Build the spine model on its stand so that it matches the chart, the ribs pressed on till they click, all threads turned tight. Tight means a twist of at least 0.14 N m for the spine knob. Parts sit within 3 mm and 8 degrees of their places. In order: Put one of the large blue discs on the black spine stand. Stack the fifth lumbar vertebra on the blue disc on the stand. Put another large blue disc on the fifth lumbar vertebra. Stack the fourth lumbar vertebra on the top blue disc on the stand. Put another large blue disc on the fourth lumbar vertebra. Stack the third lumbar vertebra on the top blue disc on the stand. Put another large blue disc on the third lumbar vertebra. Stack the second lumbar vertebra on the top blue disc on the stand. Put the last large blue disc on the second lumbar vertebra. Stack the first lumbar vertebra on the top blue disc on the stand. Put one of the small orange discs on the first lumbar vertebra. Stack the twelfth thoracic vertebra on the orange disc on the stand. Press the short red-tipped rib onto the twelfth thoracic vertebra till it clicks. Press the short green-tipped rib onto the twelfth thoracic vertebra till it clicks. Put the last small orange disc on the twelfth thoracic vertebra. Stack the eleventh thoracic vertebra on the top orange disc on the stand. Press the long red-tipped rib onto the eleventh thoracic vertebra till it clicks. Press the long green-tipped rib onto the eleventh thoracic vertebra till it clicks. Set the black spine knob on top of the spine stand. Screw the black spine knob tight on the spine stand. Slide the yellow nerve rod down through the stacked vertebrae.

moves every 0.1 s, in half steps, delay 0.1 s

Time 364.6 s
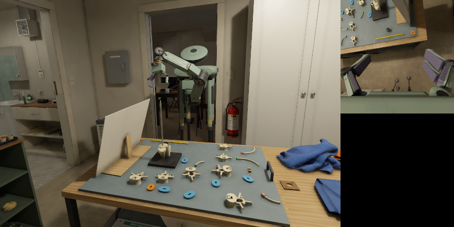C513 R482534597497589454410518540120e559526623

B471500500
B486500500
hold
hold
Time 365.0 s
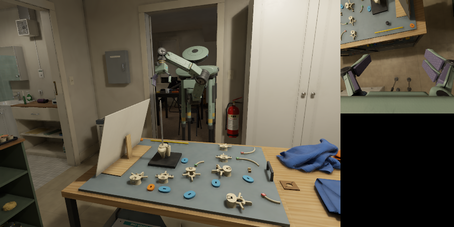C513 R485534607497589454410518540120e564526636

hold
hold
hold
hold
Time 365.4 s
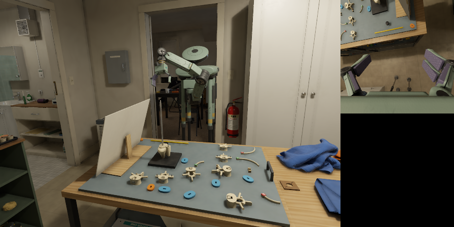C513 R485534606497589454410518540120e564526635

B501500500
B508500500
B521500500
B536500500
B550500500
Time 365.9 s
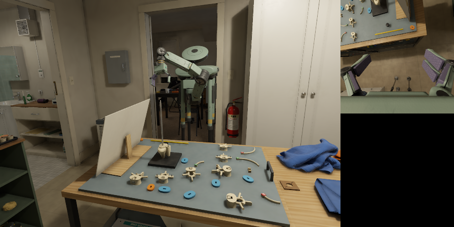C513 R483534600497589454410518540120e562526628

B558499501
B559499501
B556499500
B545500500
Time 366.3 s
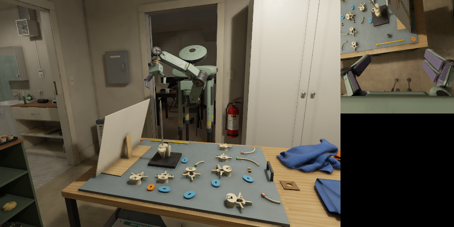C513 R475534579497589454410518540120e556526611

B532500500
B515500500
hold
hold
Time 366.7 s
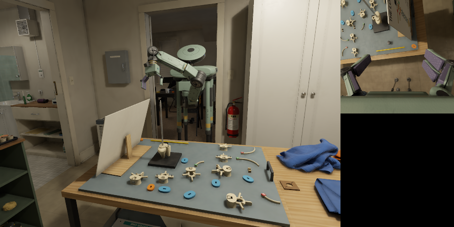C513 R472534568497589455410518540120e551526597

hold
hold
hold
hold
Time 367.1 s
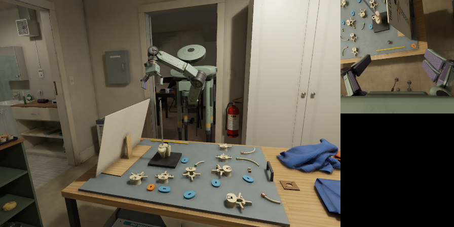C513 R472534569497589454410518540120e551526598

B500500500
B494500500
B481500500
B465500500
B450500500
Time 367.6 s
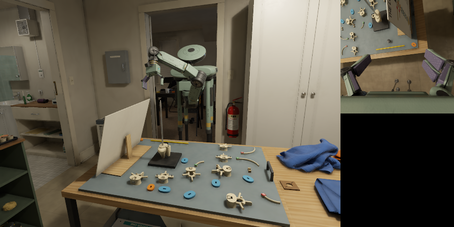C513 R474535575497589455410518540120e553526604

B443500500
B440500500
B444500500
B452500500
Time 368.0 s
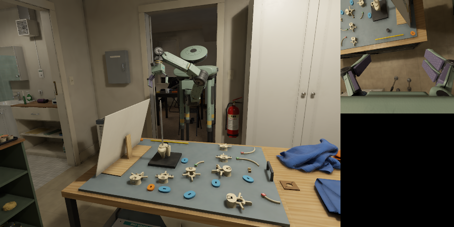C513 R481534596497589454410518540120e559526621

B465500500
B482500500
hold
hold
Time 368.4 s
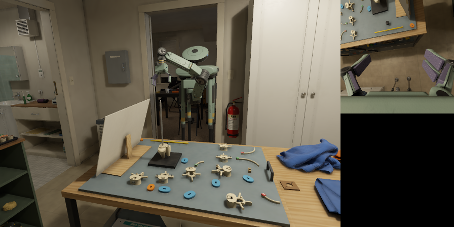C513 R485534608497589454410518540120e564526636

hold
hold
hold
hold
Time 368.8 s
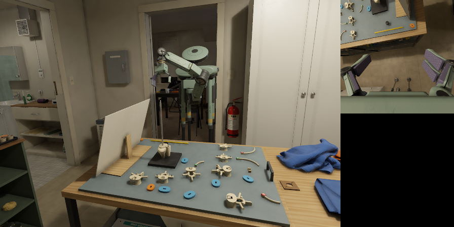C513 R485534607497589454410518540120e564526636

hold
B505500500
B517500500
B532500500
B546500500
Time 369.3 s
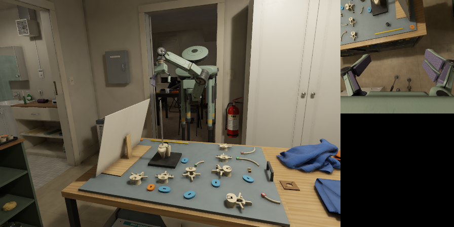C513 R483534602497589454410518540120e562526630

B555500500
B560500500
B557500500
B549500500
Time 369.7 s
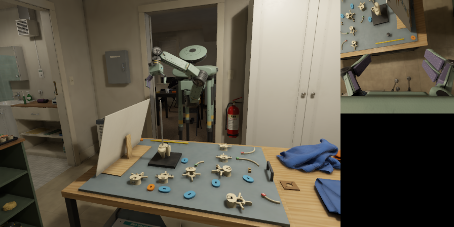C513 R476534581497589454410518540120e556526613

B535500500
B520500500
hold
hold
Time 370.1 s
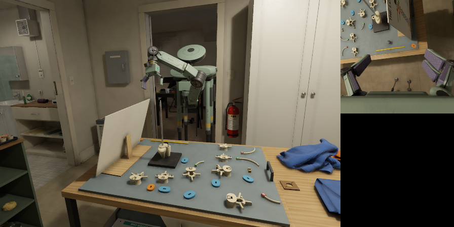C513 R472534569497589455410518540120e551526598

hold
hold
hold
hold
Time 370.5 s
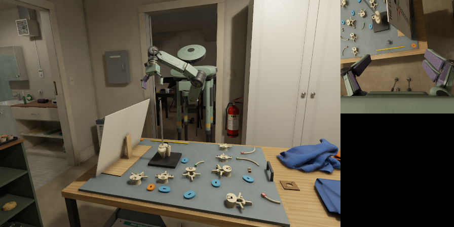C513 R472534570497589454410518540120e551526599

hold
B496500500
B485500500
B469500500
B454500500
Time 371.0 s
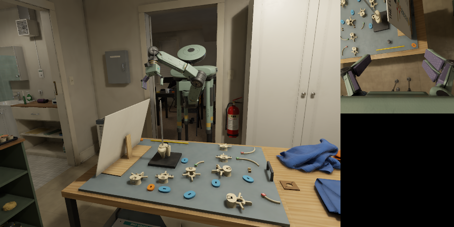C513 R473535572497589455410518540120e553526604

B444500500
B440500500
B442500500
B450500500
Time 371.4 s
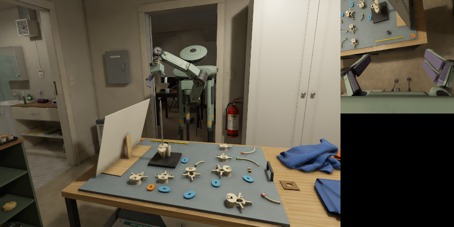C513 R481534595497589454410518540120e561526626

B463500500
B478500500
hold
hold
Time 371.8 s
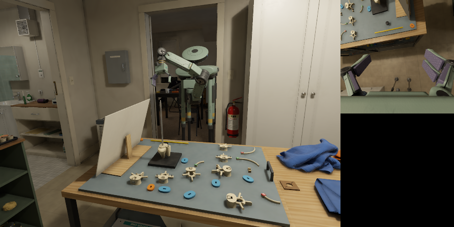C513 R485534608497589454410518540120e564526637

hold
hold
hold
hold
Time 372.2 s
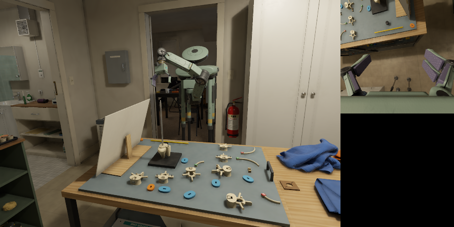C513 R485534607497589454410518540120e564526636

hold
B503500500
B513500500
B529500500
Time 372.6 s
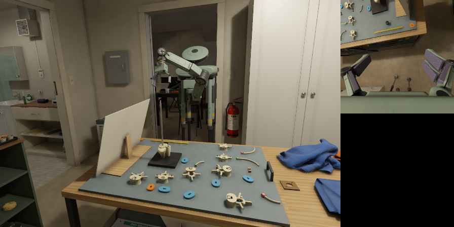C513 R485534607497589454410518540120e563526634

B544500500
B555499500
B559499500
B558499500
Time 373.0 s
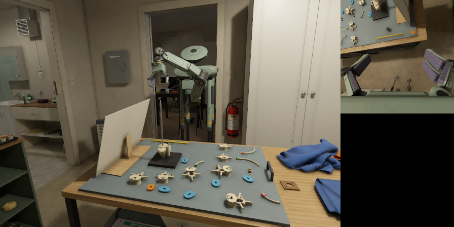C513 R479534589497589454410518540120e557526615

B552500500
B539500500
B525500500
hold
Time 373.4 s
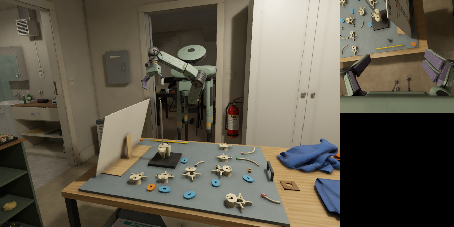C513 R472535571497589455410518540120e551526600

hold
hold
hold
hold
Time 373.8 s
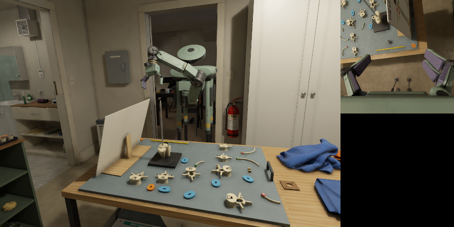C513 R472534570497589454410518540120e551526599

hold
hold
B498500500
B489500500
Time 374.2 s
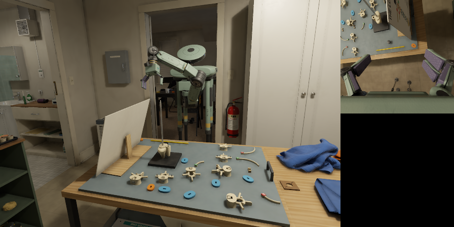C513 R472534570497589454410518540120e551526599

B475500500
B459500500
B447500500
B441500500
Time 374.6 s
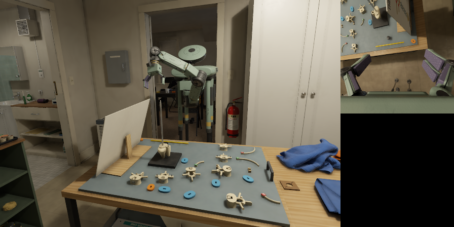C513 R476534584497589455410518540120e555526613

B441500500
B447500501
B457500501
B472500500
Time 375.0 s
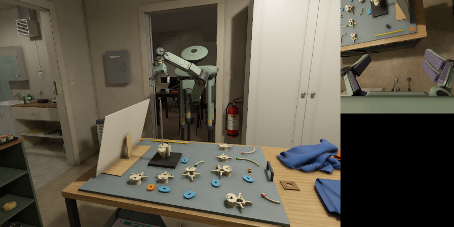C513 R484533605497589454410518540120e563526633

hold
hold
hold
hold
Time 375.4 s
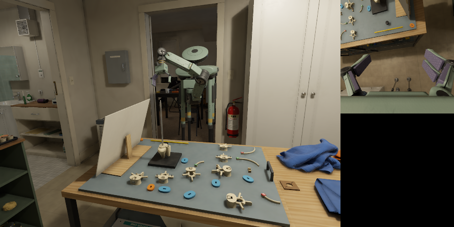C513 R485534607497589454410518540120e564526636

hold
hold
hold
B501500500
B509500500
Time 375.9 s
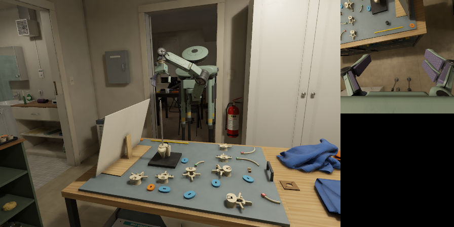C513 R485534607497589454410518540120e564526636

B523500500
B538500500
B551499500
B559499500
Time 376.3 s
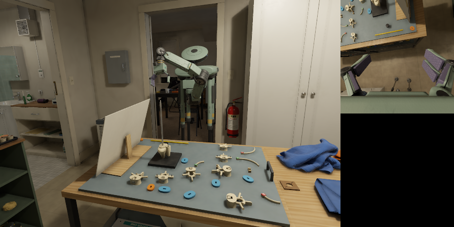C513 R481534598497589454410518540120e559526623

B559500500
B555500500
B544500501
B530500501
